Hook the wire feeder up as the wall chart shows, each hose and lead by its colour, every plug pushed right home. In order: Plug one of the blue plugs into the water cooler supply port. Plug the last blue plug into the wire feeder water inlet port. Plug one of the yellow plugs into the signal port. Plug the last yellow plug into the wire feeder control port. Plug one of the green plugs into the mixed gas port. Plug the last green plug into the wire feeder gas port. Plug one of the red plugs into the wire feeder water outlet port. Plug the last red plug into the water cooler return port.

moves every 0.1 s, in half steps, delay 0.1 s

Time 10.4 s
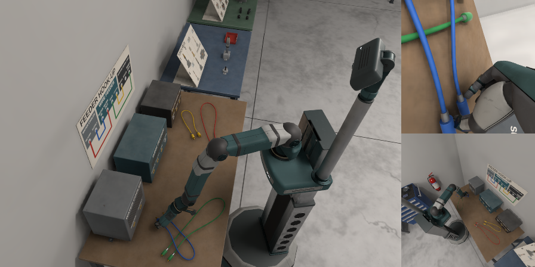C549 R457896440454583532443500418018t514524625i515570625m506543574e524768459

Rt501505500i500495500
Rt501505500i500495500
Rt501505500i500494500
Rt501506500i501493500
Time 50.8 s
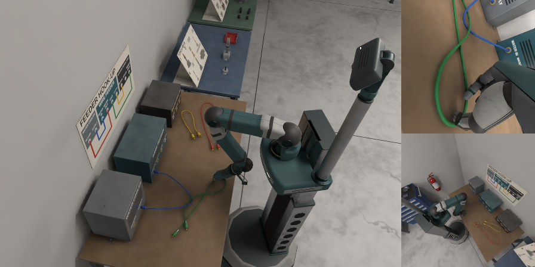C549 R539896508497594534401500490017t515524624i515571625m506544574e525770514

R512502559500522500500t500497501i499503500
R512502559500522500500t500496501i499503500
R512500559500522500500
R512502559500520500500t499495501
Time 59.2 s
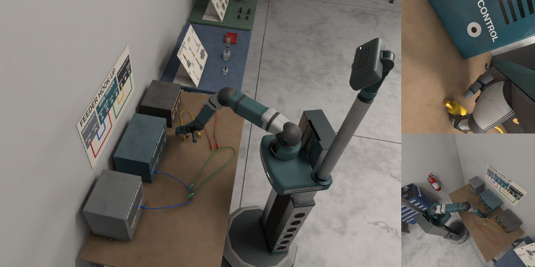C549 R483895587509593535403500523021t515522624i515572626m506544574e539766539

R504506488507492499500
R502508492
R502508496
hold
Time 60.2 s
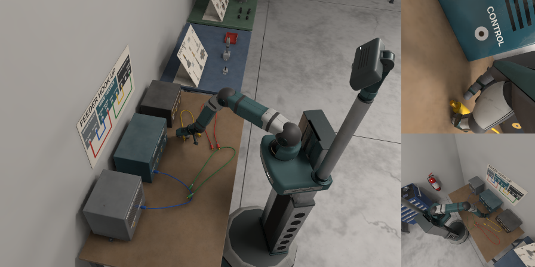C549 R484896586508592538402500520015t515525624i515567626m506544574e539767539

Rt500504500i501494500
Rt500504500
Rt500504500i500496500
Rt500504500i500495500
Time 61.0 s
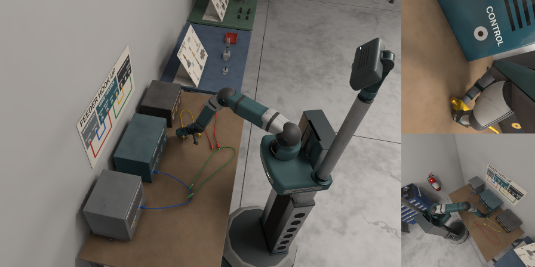C549 R484896586508592538402500520005t515530624i516557625m506544574e539767539

Rt503529488i504475487m500500497
Ri504474487m500500497
Rm500500497
R500500500496504500500t503521493i503479491m500500497
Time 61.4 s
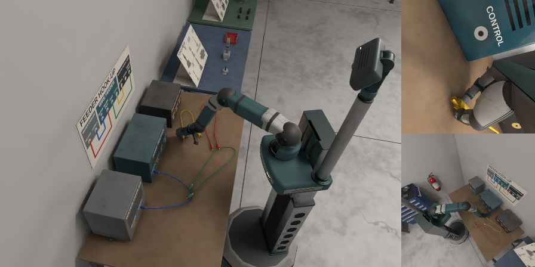C549 R484896586508592538402500520003t515532624i516557625m506544570e539767539

R501500503489514503500t502516495i503484494m500500497
R502500505481524506500t502513496i502487495m500500497
R501500507476530507500t502510497i501489496m500500497
R502500505474536511500t502509498i501491497m500500497
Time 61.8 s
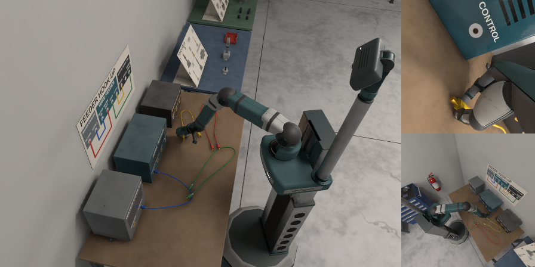C549 R484896586509596528405500532004t515532624i516558625m506544566e540767540

R503500506473538513500t502508498i501492497m500500497
R503500506475538514500t502507499i500493498m500501498
R504502505476538514500t502507498i500494498
R503502504478538515500t502506499i501495499
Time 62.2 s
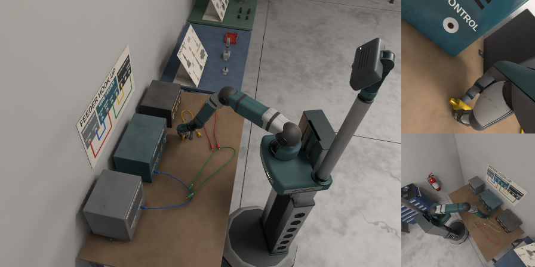C549 R484896586504600507418500557005t515531624i516558625m507545563e541767541

R503502504479538518500m500500501
R505502503481538522500
R505502503483538523500m500500502
R505502503483538523500t502505499
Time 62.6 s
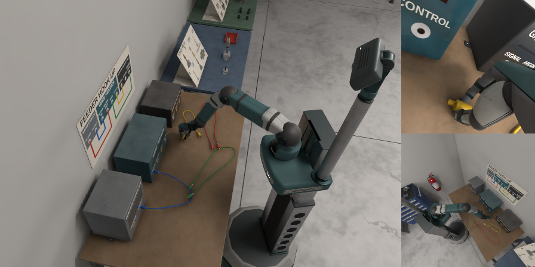C549 R484896586490599493437500578006t515531624i516559626m507545564e542767542

R508504502484538525500
R508504502486536526500i500495498
R507504499487534529500m500499501
R507506499488534530500
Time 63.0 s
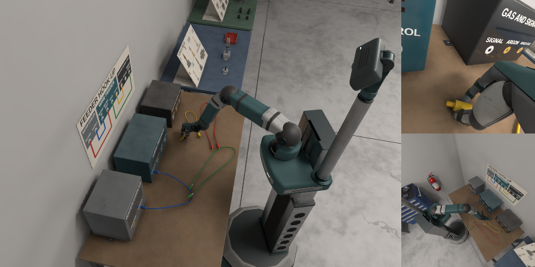C549 R485896587469594487461500592006t515531624i516559626m507545565e543768543

R507506499491532534500
R508506498493530535500
R508508498493528537500
R505508498496524537500
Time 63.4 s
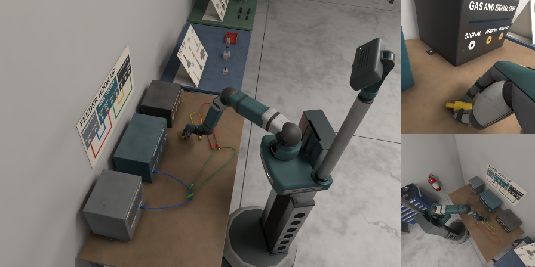C549 R485896586444582490483500599005t515531624i516559625m507544566e543773544

R505506498497518530500
R504506500498510520500
R502504501500504509500
hold
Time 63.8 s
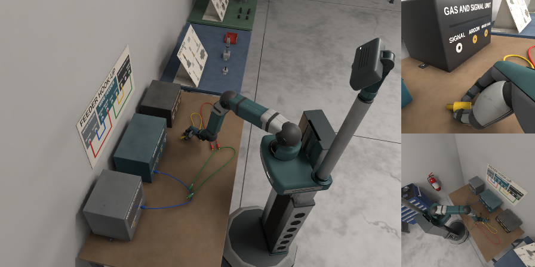C549 R485896586429570496494500600005t516531624i516559625m507544566e543777544

hold
R500502500t501512496i502488496m500500501
R500500500t502521492i504479491
R500492500t503528488i505472486m500501499
R500482500t503525490i504475488m500501498
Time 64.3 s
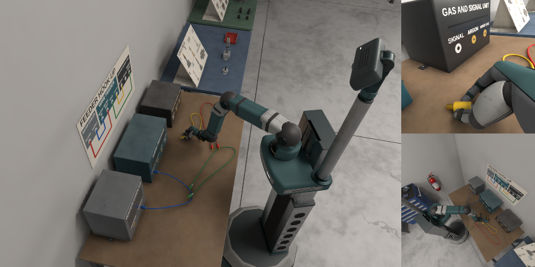C549 R485896586428569496495500600003t516532624i517558625m507544567e543777544

R500470500t502516495i501481493m500500497
R500464500t502511497i500487495m500500497
R500468500
R500476500i502487495
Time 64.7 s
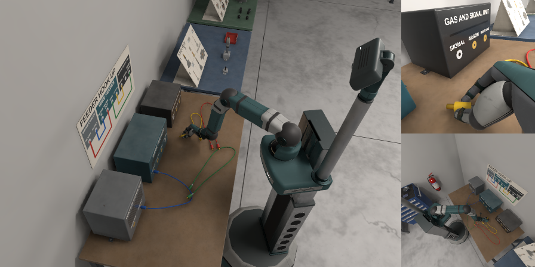C549 R485890586428569496495500600004t515532624i516558625m507545563e543770544

R500488500
hold
R500500500
hold
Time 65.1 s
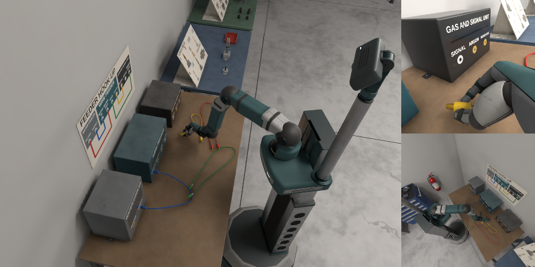C549 R485888586428570496495500600005t515531624i516558625m507545563e543769544

hold
hold
hold
hold
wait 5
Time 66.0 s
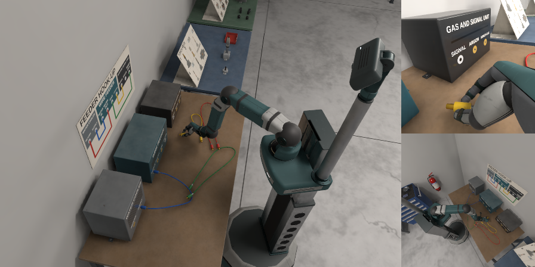C549 R485888586428570496495500600005t515531624i516558625m507545563e543769544

hold
hold
hold
hold
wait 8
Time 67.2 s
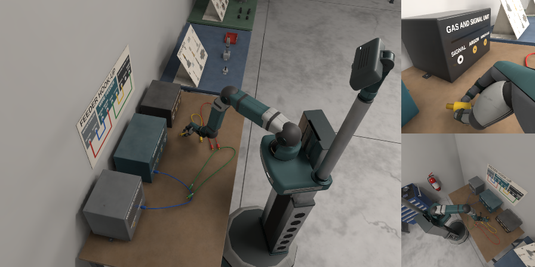C549 R485888586428570496495500600005t515531624i516558625m507545563e543769544

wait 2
R501482512491506500500
R501464528481512497500
R499458552472520496500t502515495i502486495
R500464568466526495500
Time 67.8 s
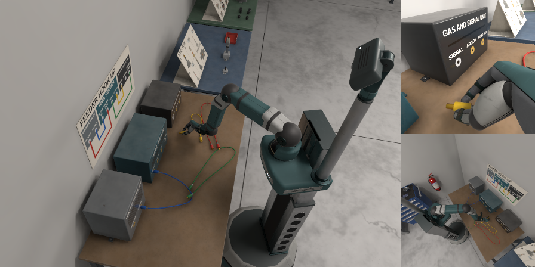C549 R485883590429570494501509600005t515531624i516558625m507545563e545762545

R497472580464528494500t502518494i503484494
R498484583467528494500t502520493i503481492
R496500584467528494500t502523491i504478490
R496514580467528494500t503526490i505475489
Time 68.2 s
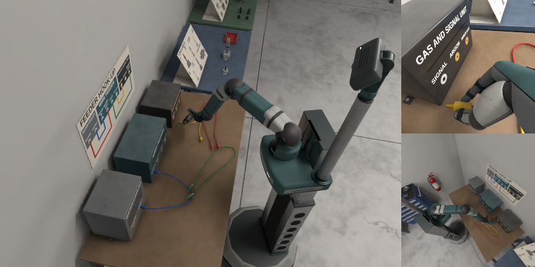C549 R484879606430570491522534592004t516532624i516558625m507545563e549761549

R494530558473522495500t503528488i505473487
R494536536484514496500
R498524517492508498500
hold
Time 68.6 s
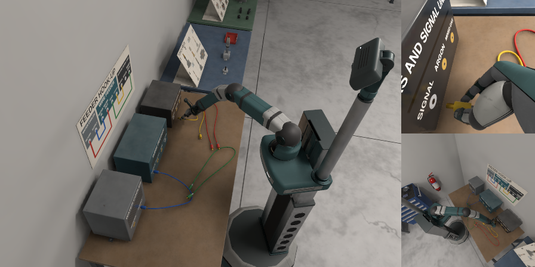C549 R482884616431571489535547581003t516532624i517557625m507545562e550771550

R502500501t503525490i504476489
Rt502517494i502483493
Rt501512497i501488496m500501499
Rt501512496i502488496m500501500
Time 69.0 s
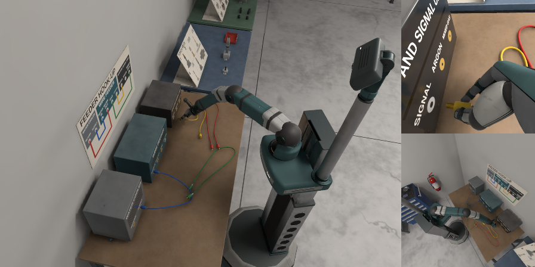C549 R482885617431571489536548580004t516532624i516558625m507545562e550773551

hold
hold
hold
R489498503497496496500
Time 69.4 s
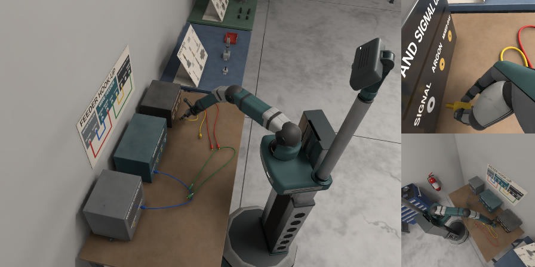C549 R482885617431571489536548580005t516532624i516558625m507546562e550773551

R479496505495494493500
R477496506495494493500
R481498506497496496500
R489498503499496497500
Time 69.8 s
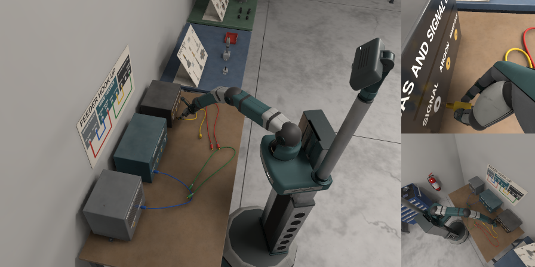C549 R478885618434574485535548580005t516532624i516558625m507546562e549777550

hold
R499498502500500500500
hold
R500500500
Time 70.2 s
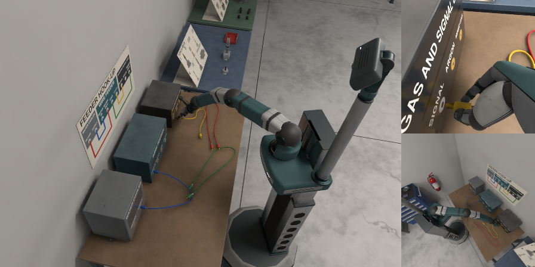C549 R477885618435574484535548580005t516532624i516558625m507546562e549778550

hold
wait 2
R497500501
R495500502
R493500501
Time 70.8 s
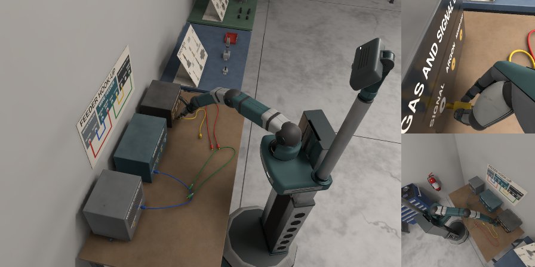C549 R477885618435574484535548580005t516532624i516558625m507546562e549778550

R493500501
R493500501
R492500502
R492498502500500500500
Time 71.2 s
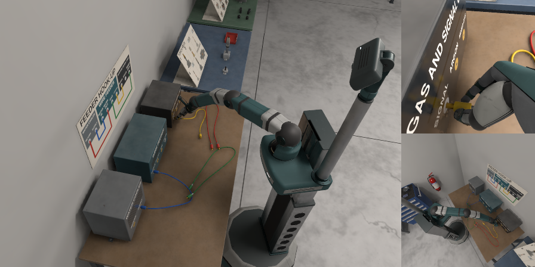C549 R475885619435574483535548580005t516532624i516558625m507546562e549780549

R493498501
hold
Rt502515495i503484494
Rt502518494i503481492
Rt503521493i504479491
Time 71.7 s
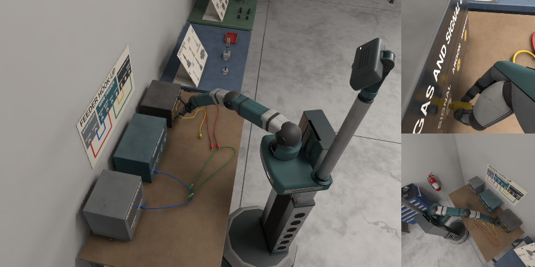C549 R474884619435574483535549580005t515532624i516558625m507546562e549782549

Rt503527489i505473487
R495498497504496502500t504532486i506469484
R491494495510492503500i506469483
R487494495510490503500t505532486i506467483
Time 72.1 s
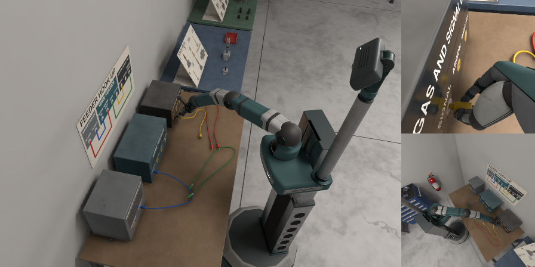C549 R474884619435574484533547582003t515533624i516558625m507546562e548780549

R484494496508492502500i506467482
R482494495506494501500
R481494497506494501500
R480494496505494503500
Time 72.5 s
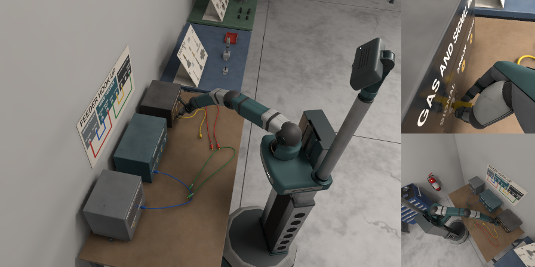C549 R473884619435574484529544585002t515534624i516559626m507546562e548780549

R477494497
R475494496
R477498497
R480498496
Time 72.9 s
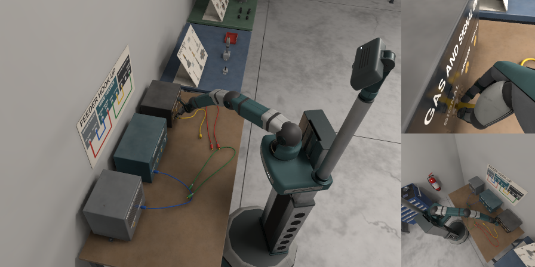C549 R472883619435574484527542586001t511536623i516559626m507546562e548782548

R480498494t510528487i507466482
hold
R490508490t504520491i505474486
R490510490t503515493i504478489m500499501
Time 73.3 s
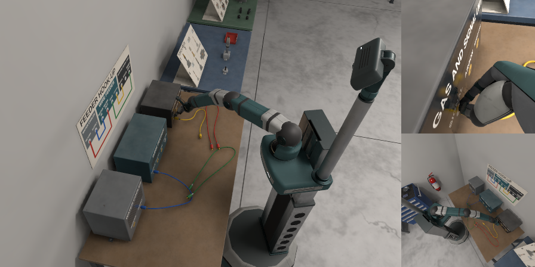C549 R470882620434574484526542587000t515544620i517552624m507546562e548782548

R491510491t503512495i504480491
R494506494t502505498i502488495m500498503
R498502499500500500500t501491502i499504500m500499503
R498502499t501482503i498516501m500499506
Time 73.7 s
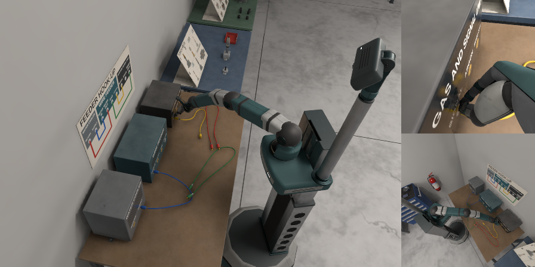C549 R470882620434574484526542587000t514543621i517552624m507544564e548781548

R499500497t501483503i498519502
R500500500t501486502i498521502
R501502503t502490501i499510501m500500502
R505504498504496500500t502493501i500501500m499500502
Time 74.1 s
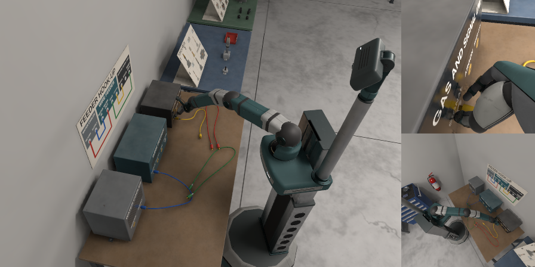C549 R471882620434574485527542587015t513527624i515571625m507543569e548781548

R511506492511492501500i500497500m499500505
R516508491512490502500t501499501m500500502
R516510488511492501500t500502500m500500502
R509506491506494501500t500503500i500499500m500501501
